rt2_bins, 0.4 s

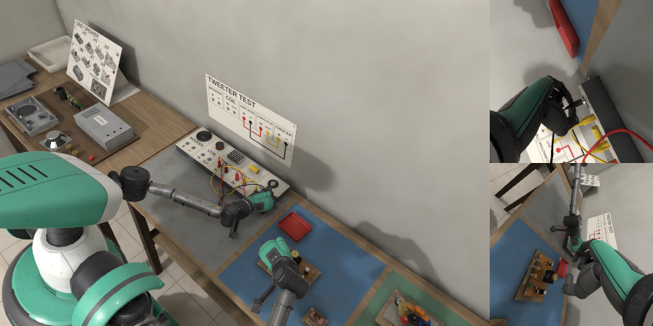R 437 -320 999, 49 0 -87, 15 98 9, 16, tips 17 25 106, 17 69 107, 6 43 74, -10 40 66, -21 39 60. L 676 -64 870, 77 56 -31, -58 81 4, 1, tips 18 -34 106, 19 -56 109, 6 -44 64, -10 -42 57, -22 -42 52. Base. Camera 6 -599 1940, 49 47 -73, 70 -72 1

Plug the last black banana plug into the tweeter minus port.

0 128 128 128 128 128 128 213 128 128 128 128 128 128 128 128 128 128 128 128 128 128 128 127 128 123 125 125 128 255 129 121 122 130 134 122 128 128 128 128 127 128 128 128 127 128 128 128
